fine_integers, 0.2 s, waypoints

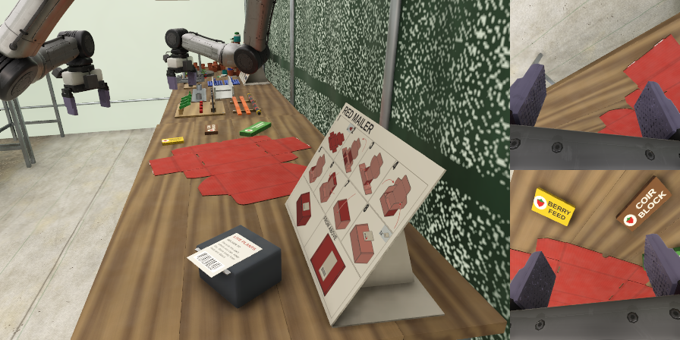R 508 -295 1016, 0 0 -100, 3 -100 0, 94. L 401 169 1036, 0 0 -100, 2 -100 0, 94. Base. Camera -653 741 1277, 57 -72 -39, -80 -60 -4
50775,-29542,101616,-31403,-415,-51,9400,40091,16931,103634,-31414,-278,-46,9400,0,0,0

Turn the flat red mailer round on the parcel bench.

45494,-28724,97000,-31386,-1342,24,5400,36514,12442,100411,-31412,-2,18,5400,20,31,-5
